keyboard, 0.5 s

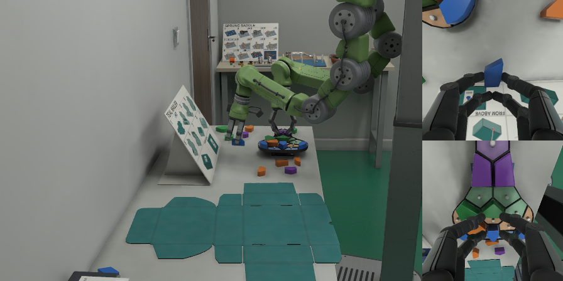R 266 681 1996, -2 97 -23, 99 0 -11, 24, tips 18 -20 147, 18 20 147, -18 20 146, -18 -20 146. L 63 676 1915, -22 97 4, -18 0 -98, 25, tips 19 20 146, 18 -21 146, -18 -6 141, -18 6 141. Base. Camera 769, -1 34 94, 100 3 0

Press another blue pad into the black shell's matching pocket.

R> a33 r9 w82 q11 z28 thumb 0 -9 0 index 0 9 0 middle 0 8 -1 ring 0 -8 -1 L> d78 r10 w7 q1 x15
